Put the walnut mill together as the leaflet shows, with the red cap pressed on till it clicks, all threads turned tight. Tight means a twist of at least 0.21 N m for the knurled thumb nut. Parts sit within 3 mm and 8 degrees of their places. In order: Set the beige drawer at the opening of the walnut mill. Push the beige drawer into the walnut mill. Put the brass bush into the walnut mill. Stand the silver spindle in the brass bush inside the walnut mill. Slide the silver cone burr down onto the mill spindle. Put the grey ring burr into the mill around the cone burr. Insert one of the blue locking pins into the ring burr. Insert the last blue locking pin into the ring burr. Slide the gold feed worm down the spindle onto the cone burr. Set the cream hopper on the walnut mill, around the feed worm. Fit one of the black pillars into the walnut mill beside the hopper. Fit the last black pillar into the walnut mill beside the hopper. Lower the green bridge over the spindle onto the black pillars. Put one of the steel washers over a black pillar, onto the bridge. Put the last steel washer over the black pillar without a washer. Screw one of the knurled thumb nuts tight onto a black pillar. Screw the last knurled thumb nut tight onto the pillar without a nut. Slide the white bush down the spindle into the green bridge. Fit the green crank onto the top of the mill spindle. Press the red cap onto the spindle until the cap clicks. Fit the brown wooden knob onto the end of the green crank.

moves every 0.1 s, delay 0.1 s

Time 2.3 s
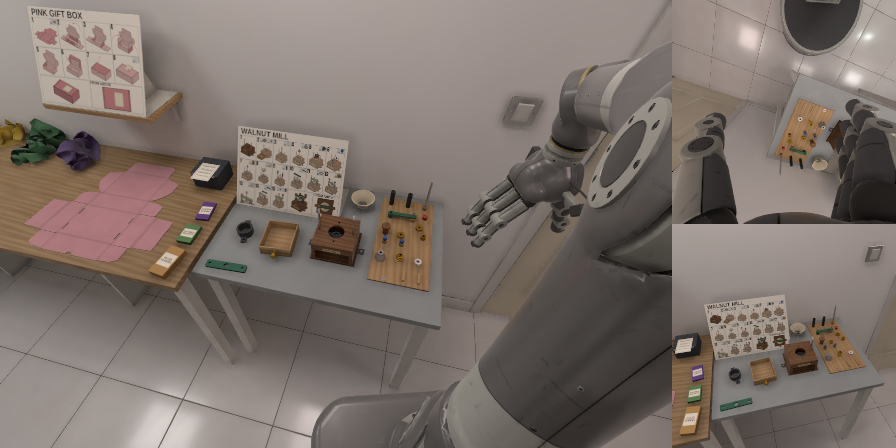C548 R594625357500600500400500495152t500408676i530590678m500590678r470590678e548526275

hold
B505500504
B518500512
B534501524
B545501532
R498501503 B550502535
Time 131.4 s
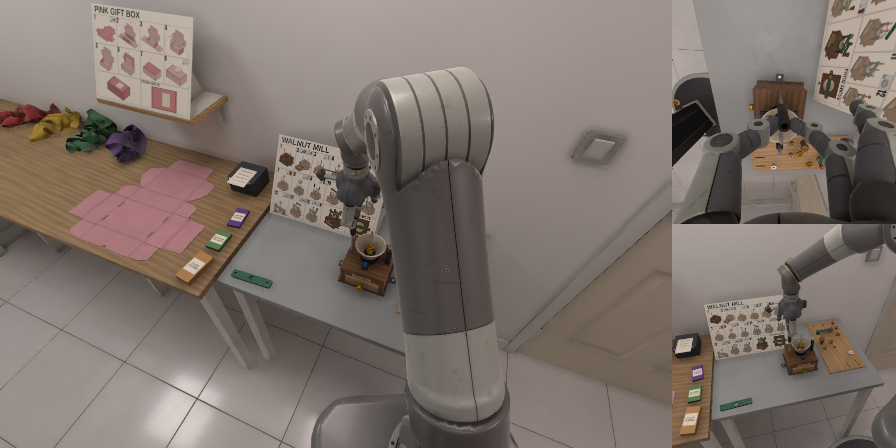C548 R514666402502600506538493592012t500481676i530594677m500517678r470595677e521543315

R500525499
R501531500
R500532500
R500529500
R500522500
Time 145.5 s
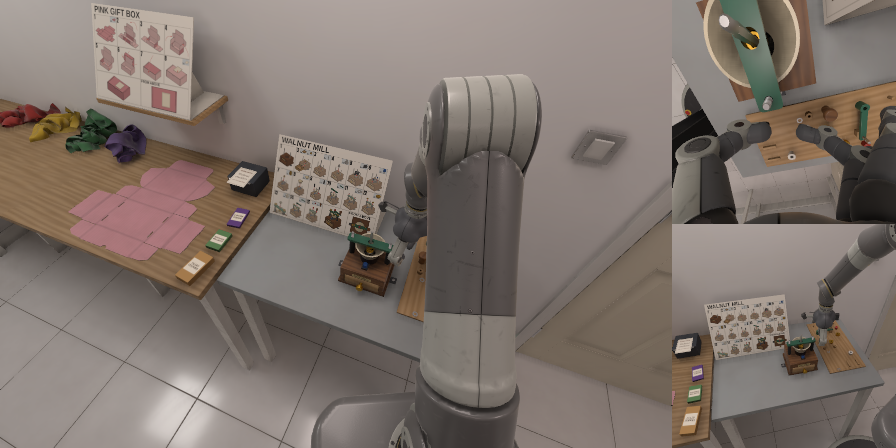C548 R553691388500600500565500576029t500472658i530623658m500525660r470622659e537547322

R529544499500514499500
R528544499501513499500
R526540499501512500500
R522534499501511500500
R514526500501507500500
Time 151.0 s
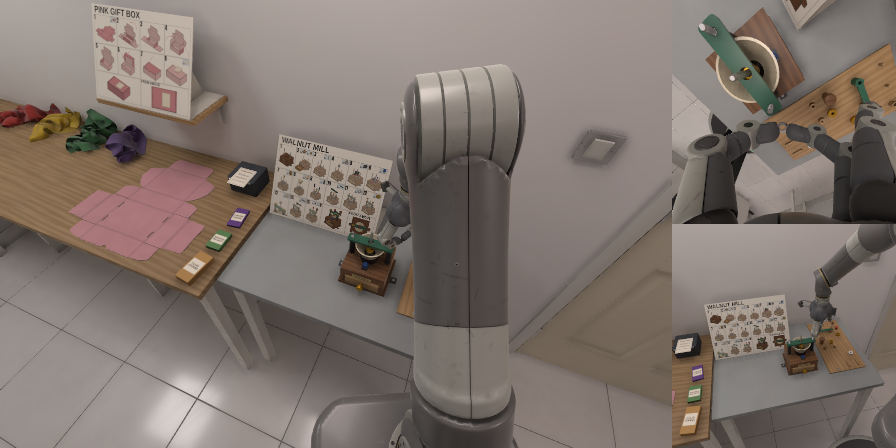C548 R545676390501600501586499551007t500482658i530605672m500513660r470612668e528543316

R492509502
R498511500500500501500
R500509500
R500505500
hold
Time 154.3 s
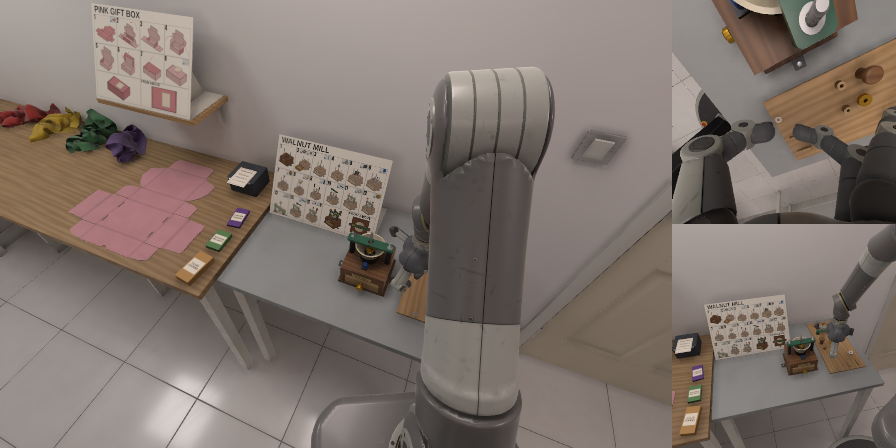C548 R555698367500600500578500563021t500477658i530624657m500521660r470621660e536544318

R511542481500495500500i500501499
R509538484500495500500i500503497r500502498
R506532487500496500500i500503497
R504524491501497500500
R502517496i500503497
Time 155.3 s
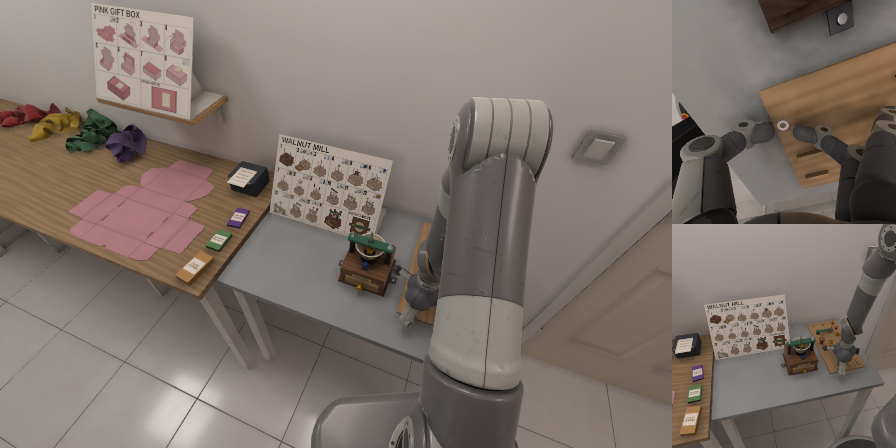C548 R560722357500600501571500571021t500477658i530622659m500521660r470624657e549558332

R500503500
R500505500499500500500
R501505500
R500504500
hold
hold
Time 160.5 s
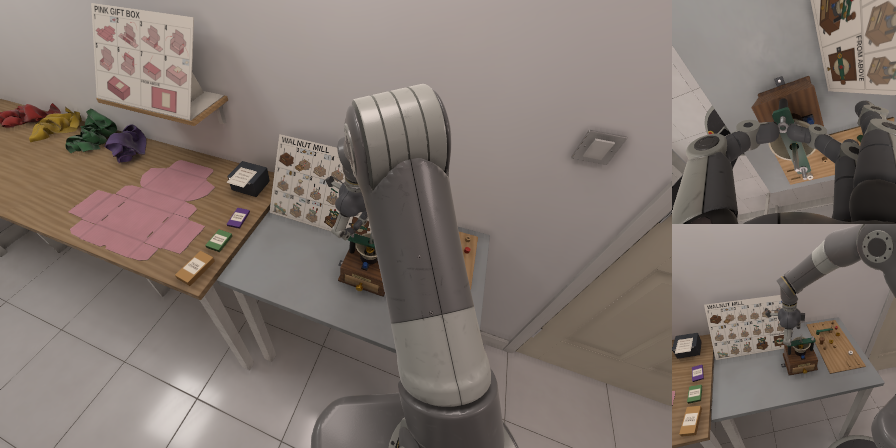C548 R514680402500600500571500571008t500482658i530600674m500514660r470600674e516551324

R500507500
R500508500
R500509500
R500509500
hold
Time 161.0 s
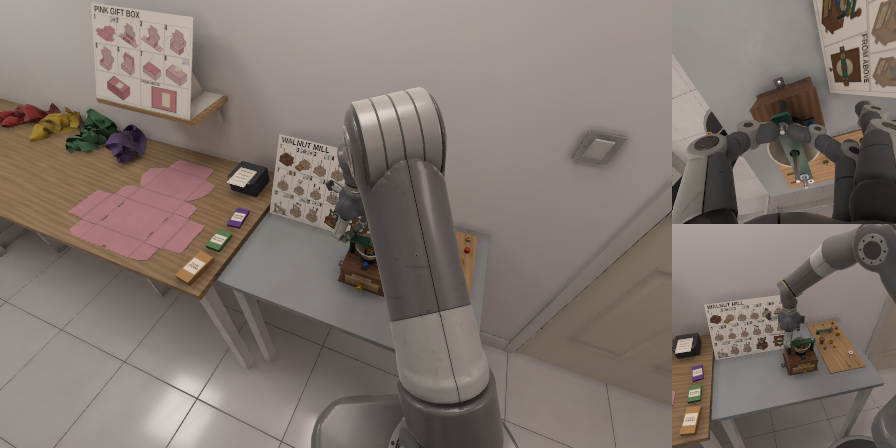C548 R514684402500600500571500571008t500482658i530600674m500514660r470600674e516553325

R500501500
hold
hold
R500501500t500502499m500496499
Rt500501500m500499500
Rt500499500m500501500
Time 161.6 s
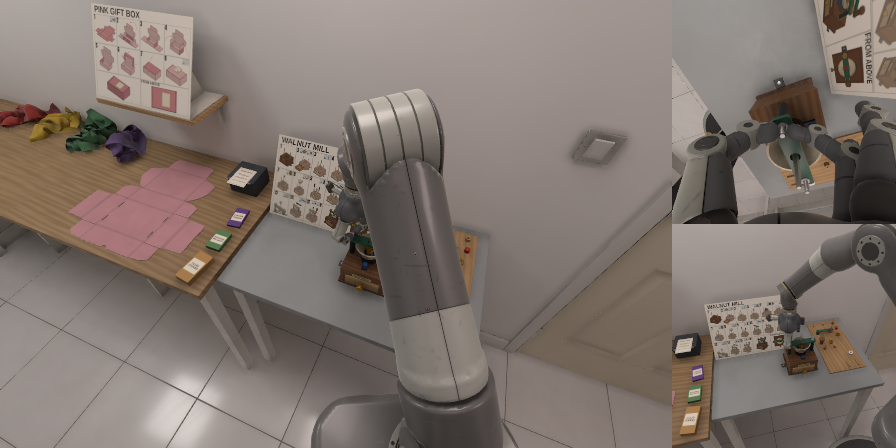C548 R514685402500600500571500570008t500482658i530600674m500514660r470600674e516554326

R500499500t500498500m500502500
R501493500t500496500m500504500
R504485499500501500500i500507496m500505500r500507496
R514478495501505499500i500515491r500515491
R525475492501509499500i500516490r500518487
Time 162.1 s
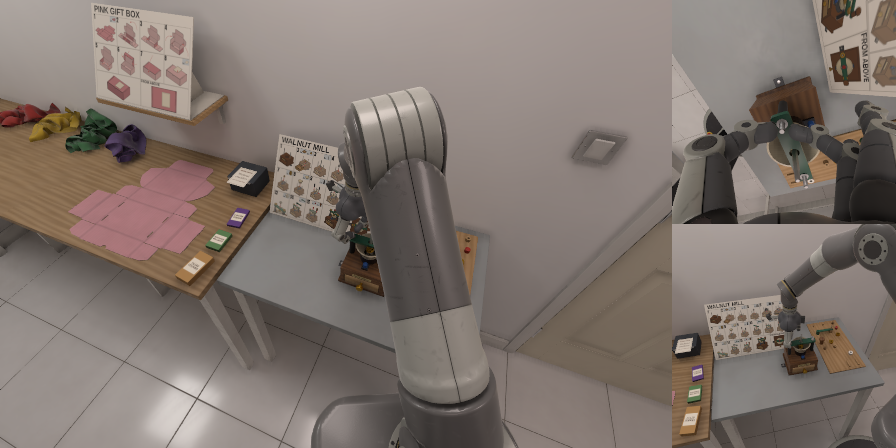C548 R514682402500600500571500570014t500479658i530601673m500517660r470602674e516552324

R538476493501511499500i500516489r500512491
R547481495500512498500i500511491r500509492
R547490496500512498500
R542497497500511498500i500504496r500511491
R531503498500508499500
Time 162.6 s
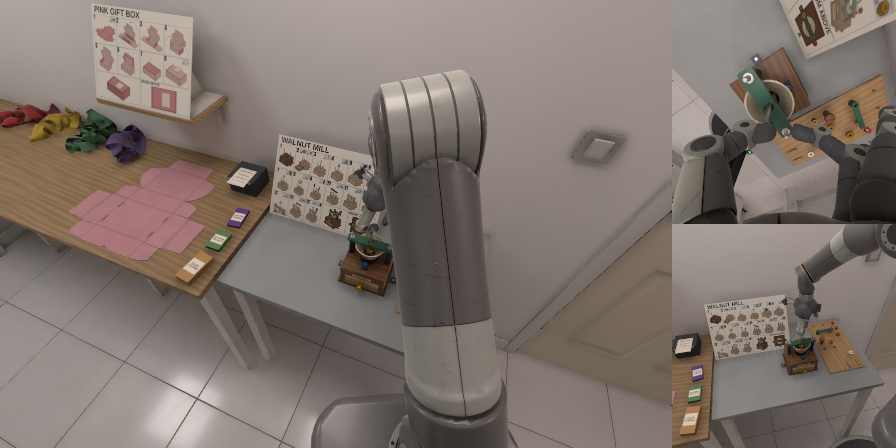C548 R535672399503600501584497554017t500478658i530622659m500519660r470617664e522545318

R520508499500505499500
R509506500
R502502500500501499500r500502498
hold
hold
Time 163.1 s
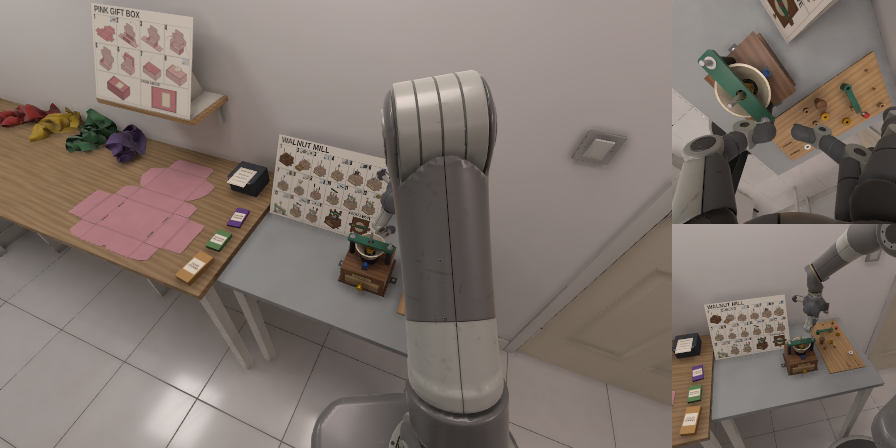C548 R545674398504600501589496546017t500478658i530624657m500519660r470624658e525546319

Rm500501500
Rt500492508m500509507
Rt500473518m500530518
Rt500446520m500548519
Rt500440511m500555511
Rt500456502m500539502
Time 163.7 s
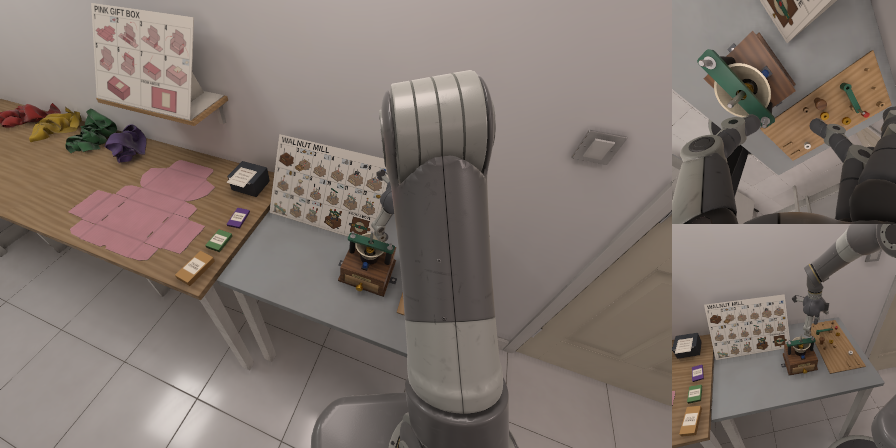C548 R545674398505600501589495546088t500444679i530624657m500556680r470623659e525546319

Rm500525497
Rt500488496
Rt500494498
R501500499t500500498m500497499r500502498
R506500496500501500500t500510500m500489500
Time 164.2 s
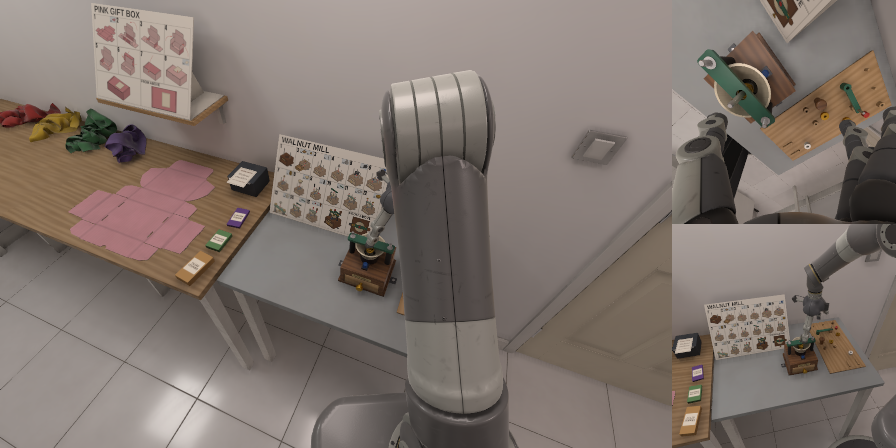C548 R545674398505600501589495546152t500409676i530624657m500590678r470623659e525546319

R513499492500503500500t500511500m500489500
R520500489501504500500t500511499m500489499
R525503487501504499500t500508499m500490499
R529507489500505499500t500507499m500489499
R531511491500506499500t500506500m500488500
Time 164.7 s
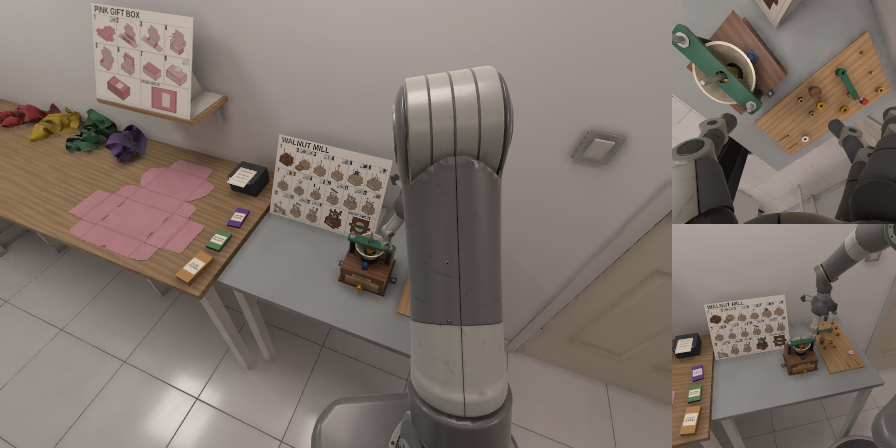C548 R554674393506600502591494541124t500424676i530624657m500572678r470622659e527544318

R533515494500506499500t500507500m500487500
R532518496500506499500t500507500m500487500
R530521499501506499500t500508500m500487500
R527525501501506499500t500509500m500487501
R524528504501506499500t500509500m500488501
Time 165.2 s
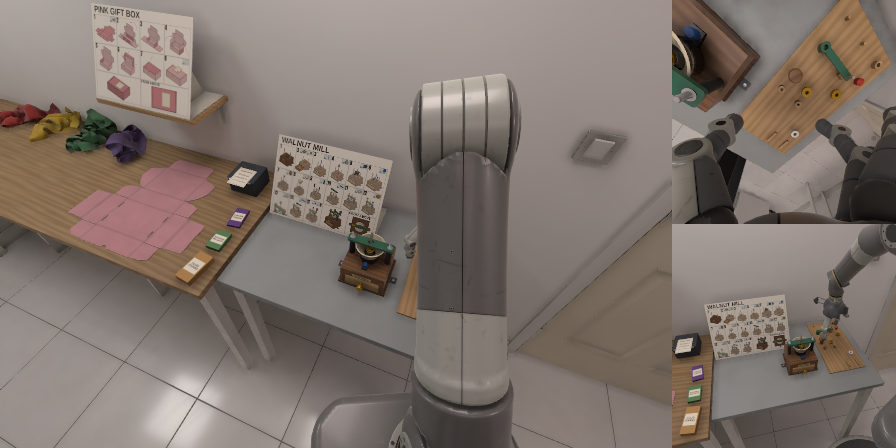C548 R571684390507600501595493530096t500433676i530624657m500553678r470622659e533548323

R520530507501506499500t500509500m500488500
R516531509501506499500t500510500m500488500
R514532510501506499500t500510500m500488500
R512531509501505499500t500510500m500495500
R512529509501505499500t500511500m500495500
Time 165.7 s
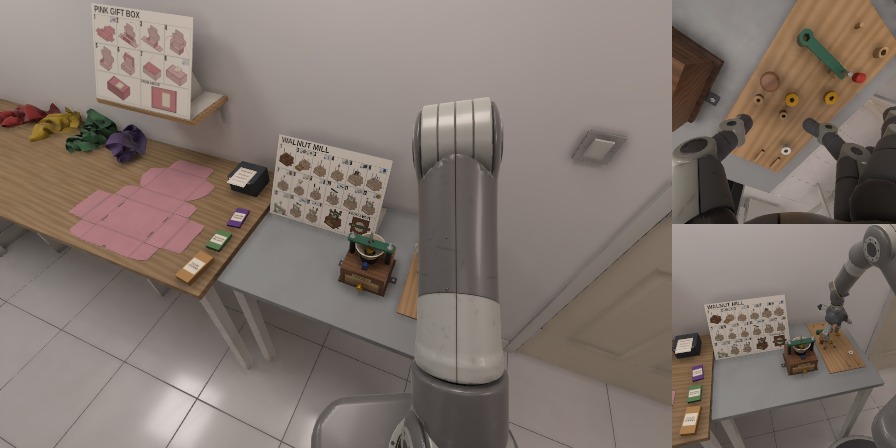C548 R581702394509600501598491519065t500446676i530624657m500535678r470622659e538560335

R510524508501504499500t500512500m500497500
R508520506501503499500t500512500
R504515503t500512500
R501510500t500501499m500496499r500502498
R500505499t500503499i500496504m500492498r500499500
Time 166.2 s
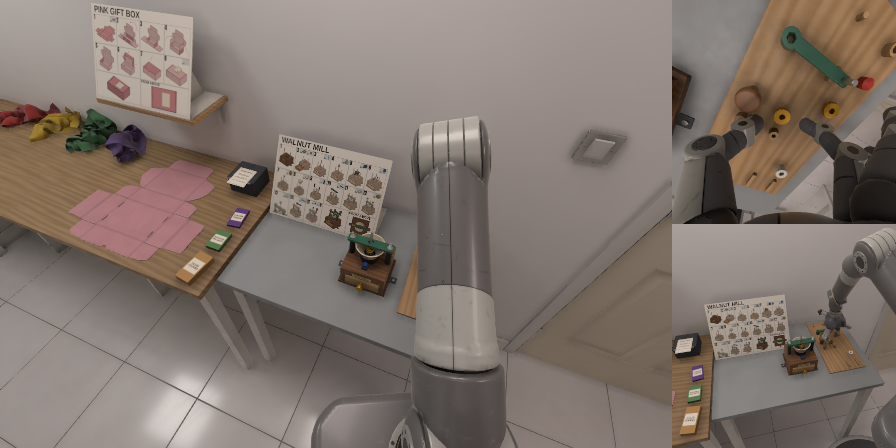C548 R585713398510600501599490513046t500461676i530624657m500531678r470622659e541571342

Rt500501500i500501500m500499500r500503497
R500500500t500505499i500499501m500498499r500503497
Rt500503500i500502498m500504501r500506495
R500500500t500501500i500501499m500501500
R500505500t500502501m500504501
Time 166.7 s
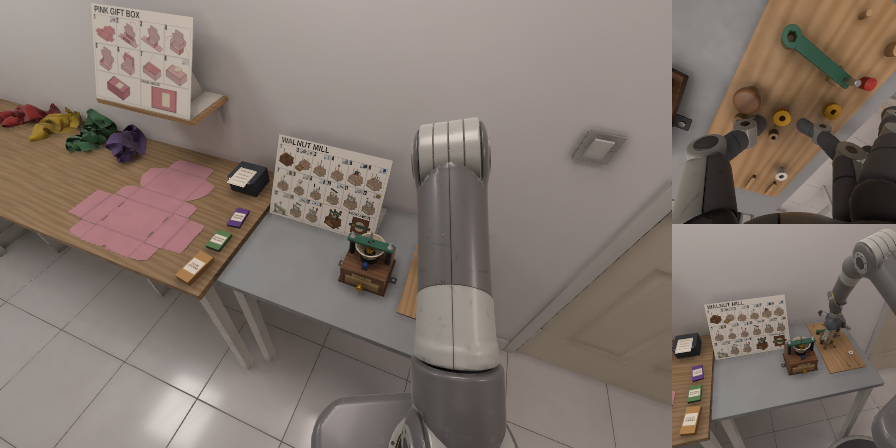C548 R586714397510599501599490513040t500464675i530624658m500528677r470621660e541571342

R500510500500501500500t500501500i500500501m500499500r500502498
R500510501t500504499i500493506m500494498r500497502
R500507501t500502500i500499500m500501500r500501499
R500504500i500501499r500504496
Ri500505496r500505496
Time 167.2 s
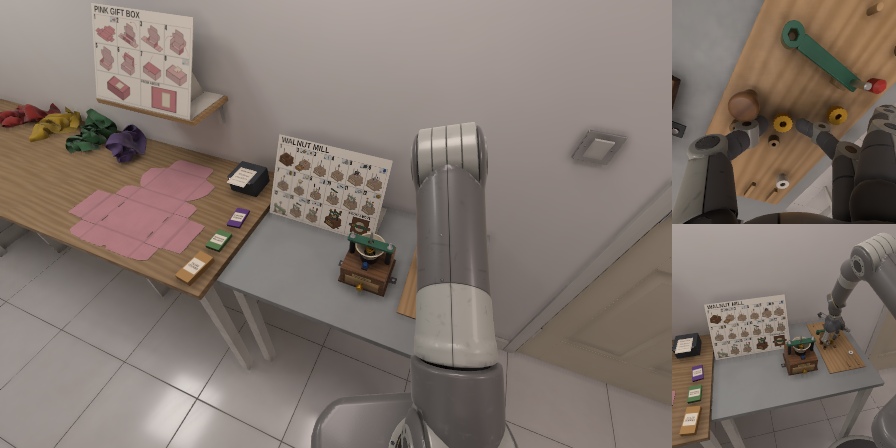C548 R586718398510600501599490512037t500467675i530618662m500527677r470620661e542574344

Rr500505496
Ri500504496
Rt500503500i500502498m500496500r500501499
Rt500511500m500489500
Rm500489500r500501499
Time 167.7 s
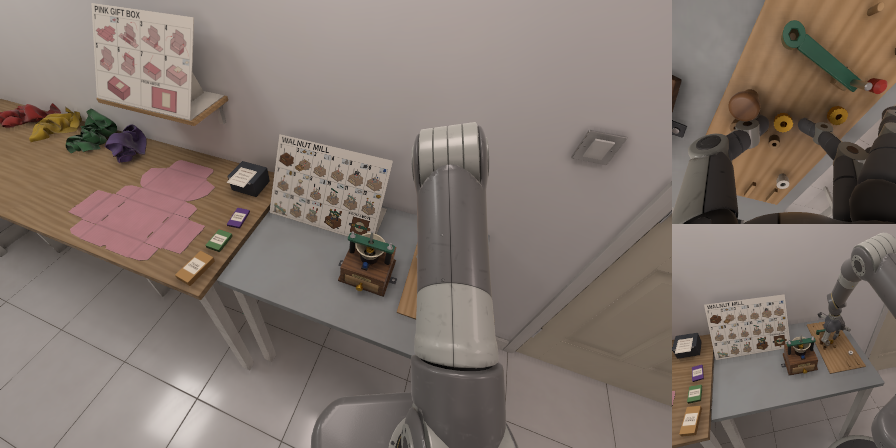C548 R586718398509600501599491512037t500468675i530624657m500529678r470623658e542574344

Rt500511500m500490500
Rt500499500m500499500
Rt500502499i500499501m500494498r500501499
Rt500505498i500493506m500488495r500497502
Rt500509497m500485494r500493506
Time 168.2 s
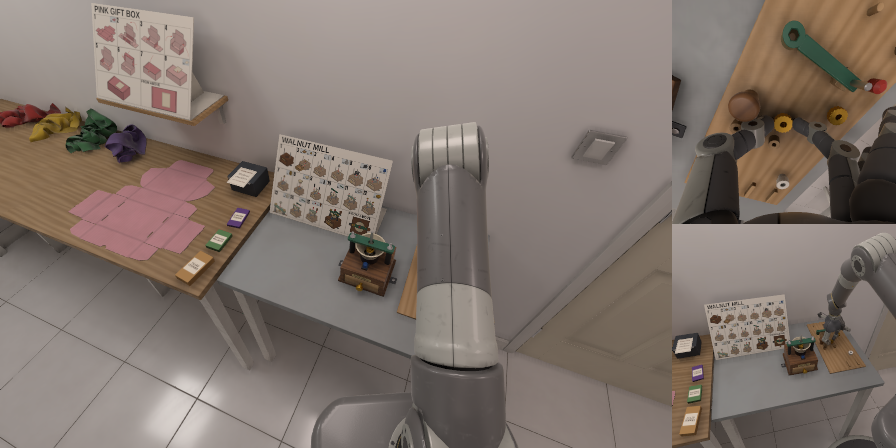C548 R586718398510600501599490512024t500474676i530624658m500522678r470622659e542574344

R500500499i500492506r500491507
R498490499500498500500t500510497i500492506r500493505
R494478500500496500500i500492506r500494504
R486466500500494500500i500492505r500494504
R479460499500492500500t500505499i500492505m500493499r500494504
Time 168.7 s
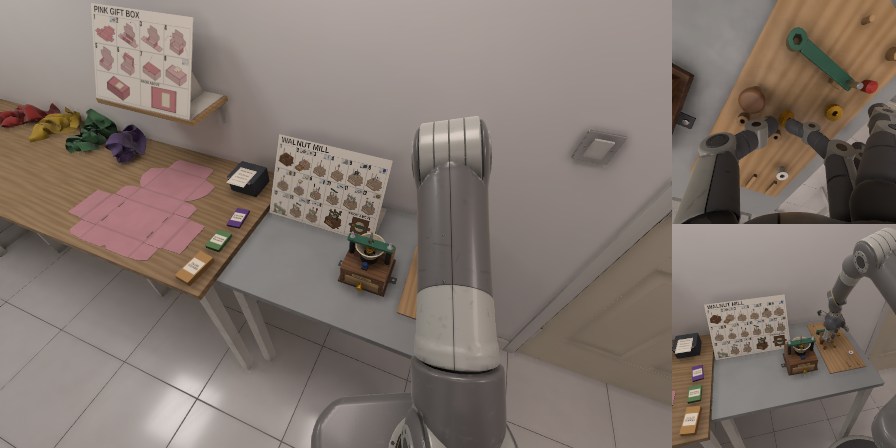C548 R584711398509600502598490516004t500482673i530612667m500510673r470610669e541570342

R474458497500490500500t500504500i500492505m500496500r500494503
R476467496499491500500t500495503i500517487m500509505r500517486
R487485498t500496503i500516489m500511505r500514490
R497498500499499500500i500515489r500516489
Rt500499501i500507494r500508494
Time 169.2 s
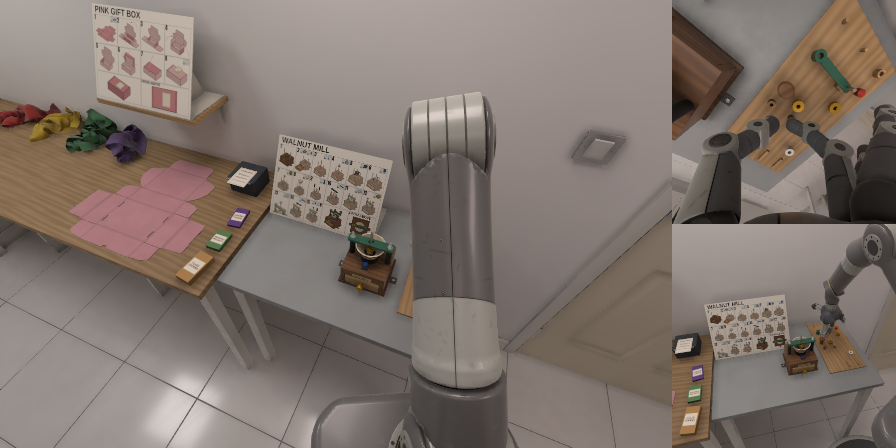C548 R574696397510599503595490529010t500481675i530620661m500515677r470619662e534557333

hold
Rt500499500m500502500
R502499499500494500500t500490500i500503497m500510500
R506499498500487500500t500489500m500511500
R510497497500479500500
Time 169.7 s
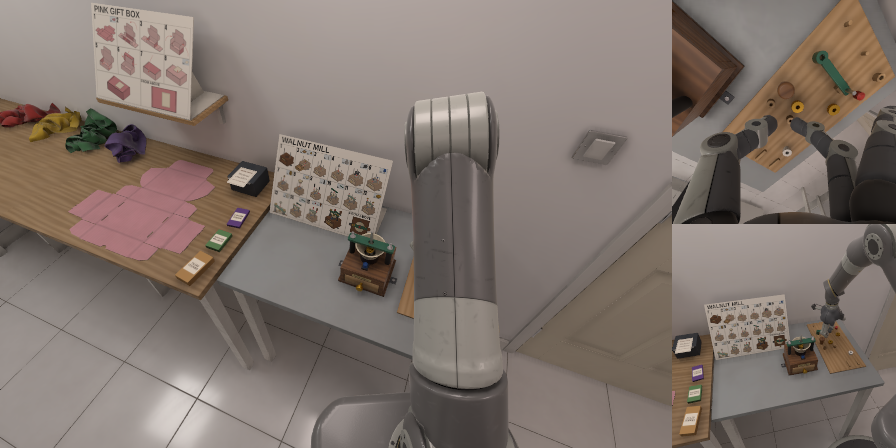C548 R574696396509600503593490535021t500476676i530622659m500522678r470625657e535557332

R512497496500472501500i500504496m500505500
R514497496499468501500
R515497496499467501500
R514497496500467501500
R514498496500466500500
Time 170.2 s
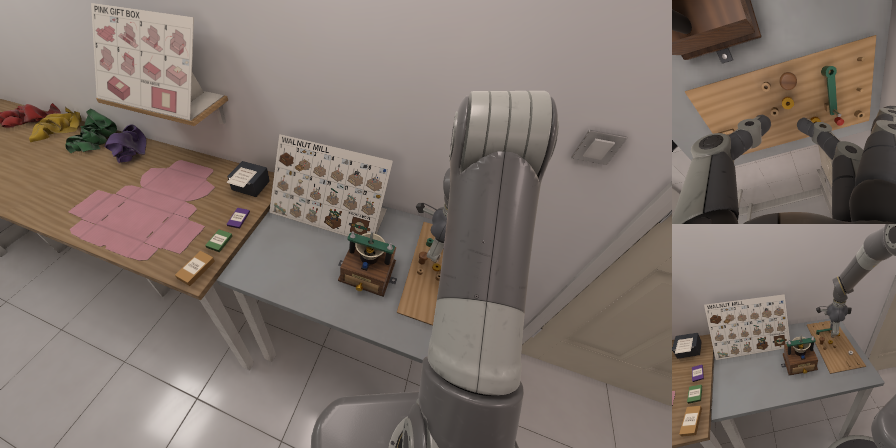C548 R581694394505600507560492580035t500470676i530622659m500529678r470625657e548554328

R515499497499466500500
R515500497499466500500
R514502498499466501500
R512504498499467501500
R508506500499467500500
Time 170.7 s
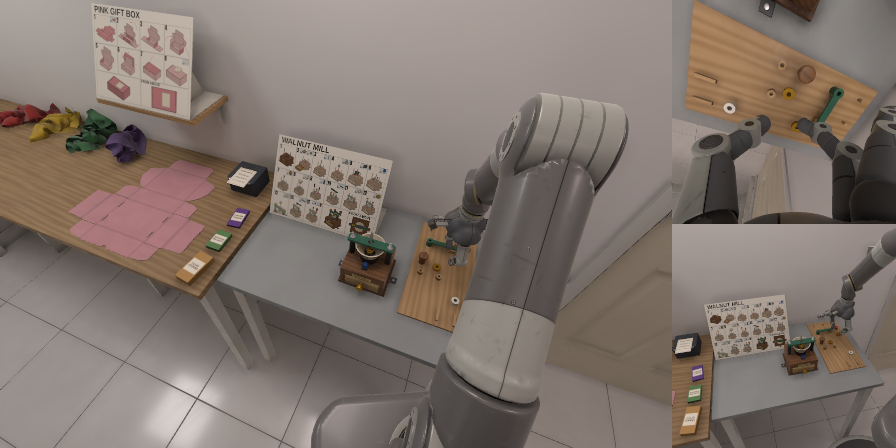C548 R589694393500600507498493600035t500470676i530622659m500529678r470625657e562554324

R504508501500466499500
R500510502500466499500
R497512503500466500500
R495513504499467500500
R494513505499467499500
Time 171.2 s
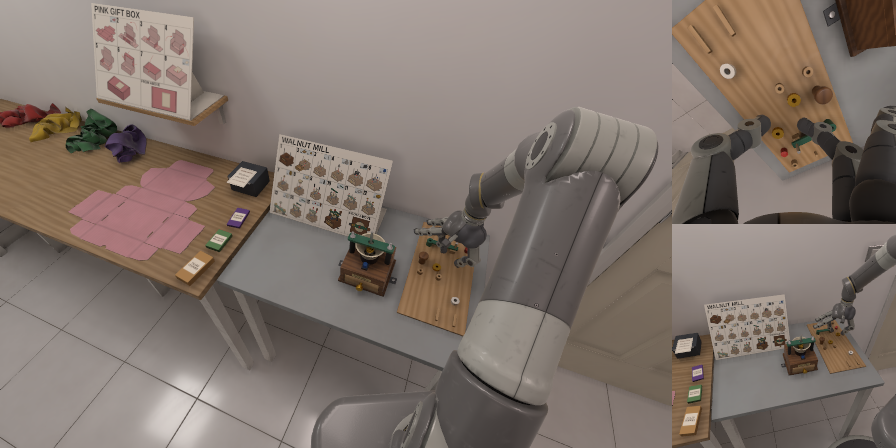C548 R589700394496600505438494578035t500470676i530622659m500529678r470625657e573559324

R493513505500466499500
R494513504500466500500
R495513504500467500500
R494513504500467499500
R494512504500469499500
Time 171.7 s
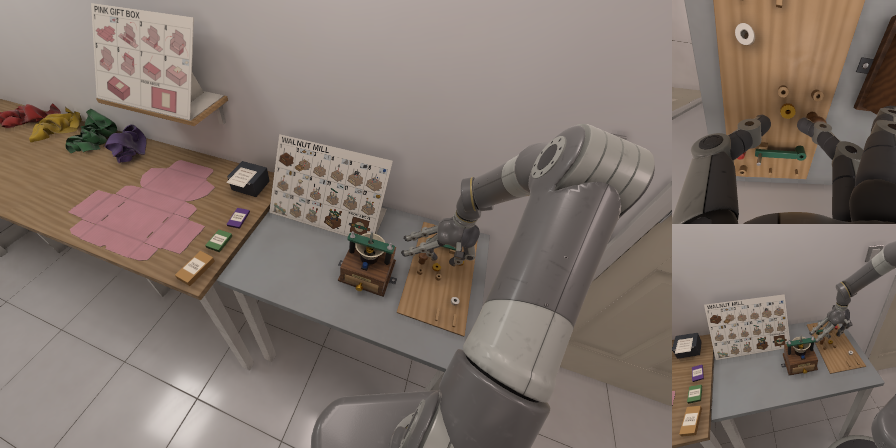C548 R586707396495600501403495524035t500470676i530622659m500529678r470625657e579566327

R495510504500473499500
R497511502500481500500
R498512501500490500500
R499509500
R500503500500499500500
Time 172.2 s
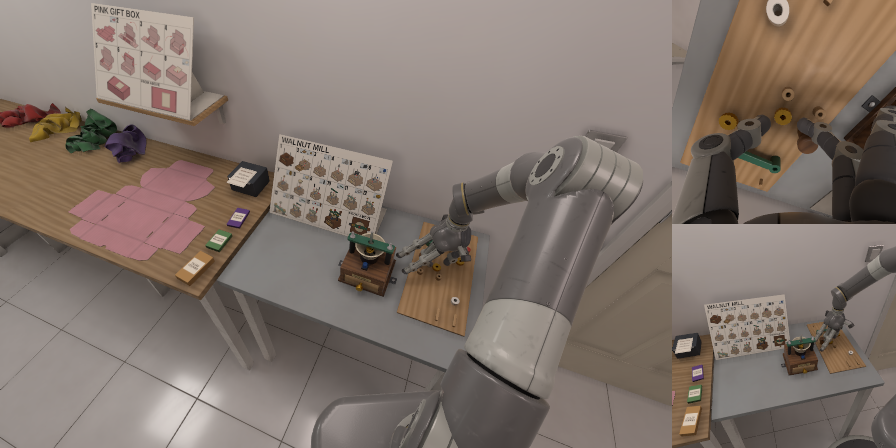C548 R584714397496600499401496487035t500470676i530622659m500529678r470625657e582572330

hold
hold
R500505500
R499510499
R499511499500501499500
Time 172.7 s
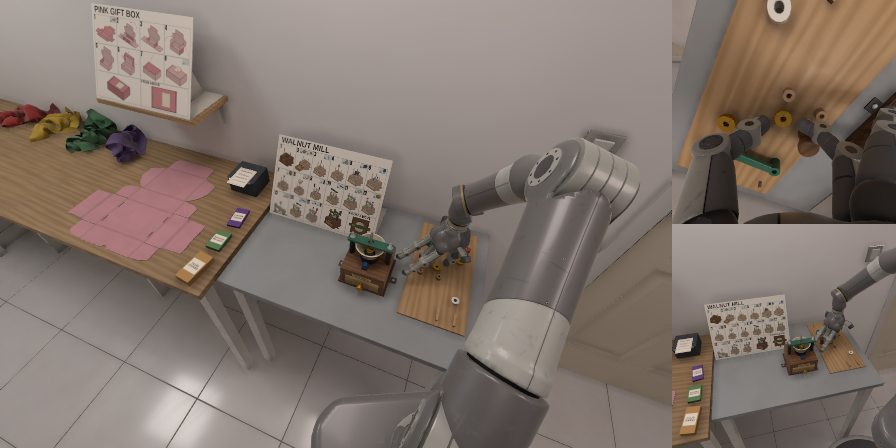C548 R584715397496600499401496487035t500470676i530622659m500529678r470625657e583574330

R500509500
hold
hold
hold
Rt500508500i500503497m500491500
Rt500501500i500502498m500497499
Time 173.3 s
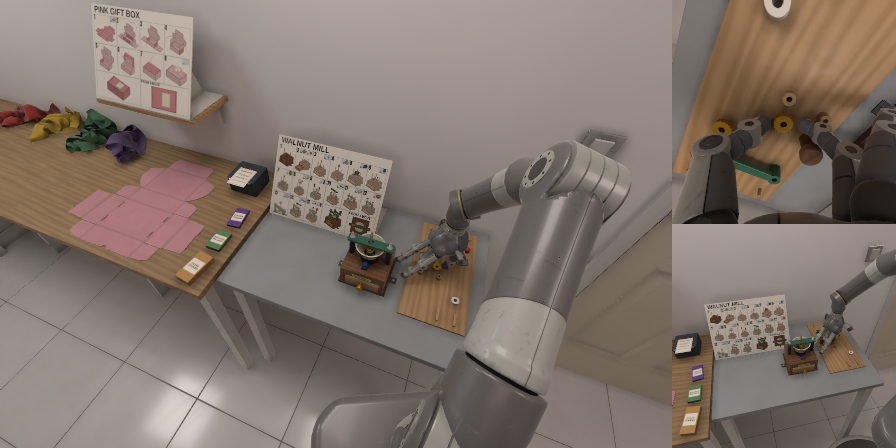C548 R584718397497600499401497488035t500470676i530622659m500528678r470625657e582576332

Rt500504499i500501499m500493498r500498502
Rt500508498i500497502m500488496r500494505
Rt500510497i500494505m500486496r500492507
R500500500i500493506r500492506
R500494498500501500500i500495504m500488496r500492506
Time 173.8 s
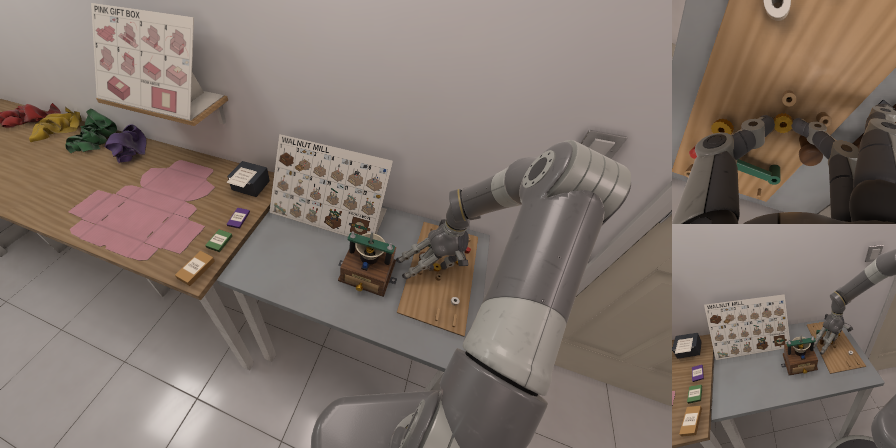C548 R584718397497600499401497488022t500475675i530615665m500521677r470619662e582576332

R500483496500503500500t500509497i500495503r500492506
R500471491500506500500t500509498i500496503r500492505
R499462485500511501500r500492505
R498457481500515501500
R497454480500517500500i500501499r500493504
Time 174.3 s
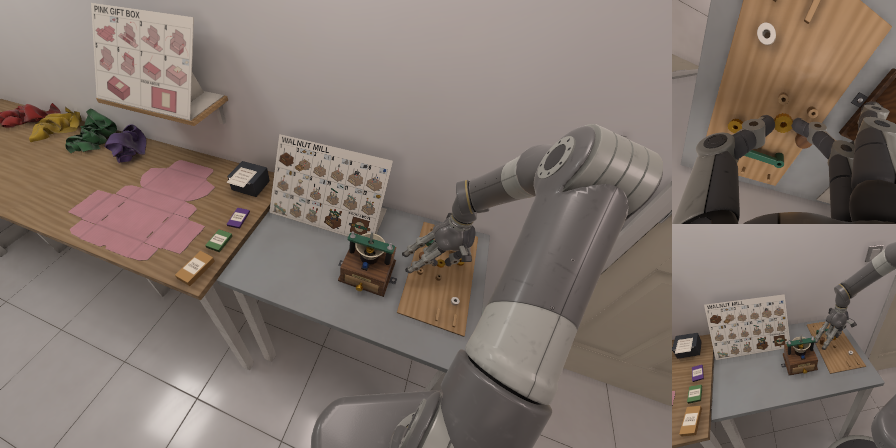C548 R584705392496600500400496501022t500475675i530608671m500521677r470606671e581566326

R491453482499517500500
R484454487499517500500
R477456492499517500500r500496502
R471459497499518500500
R467461501499517501500
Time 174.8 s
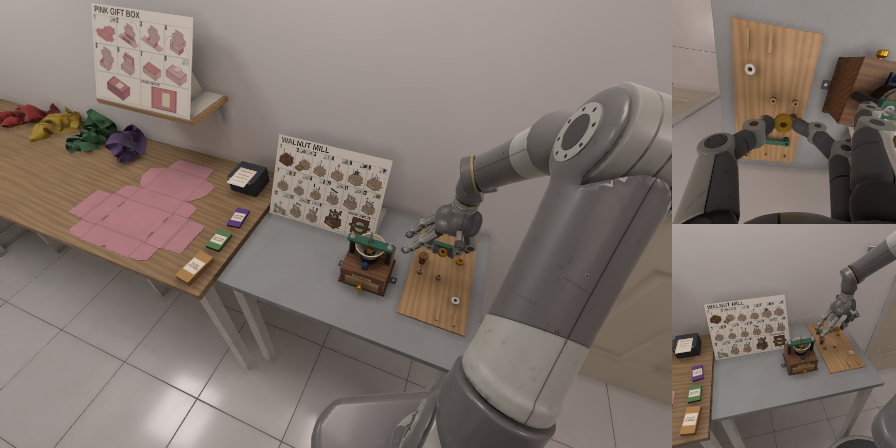C548 R575680385497600502406497533022t500475676i530604673m500521677r470600675e570546311

R464463503499516501500r500498501
R463466503499517500500
R463470504500517500500
R463483506500517500500
R463503507500517501500
